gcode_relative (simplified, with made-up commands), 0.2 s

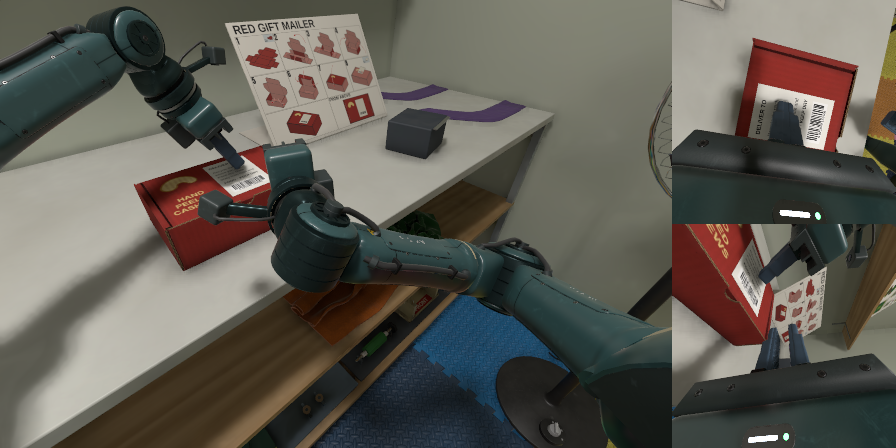R 505 -93 130, 99 -7 -12, 13 4 99, 14. L 619 -32 97, 20 -43 -88, -93 -37 -3, 0. Base. Head -20 38. Camera 110 -30 333, 74 -27 -62, -34 -94 0

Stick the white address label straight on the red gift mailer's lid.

T1 G91 G1 X9.7 Y-31.5 Z9.5
T2 G91 G1 X-0.9 Y-0.5 Z-8.8 A0.0 B0.0 C0.0 S0.2
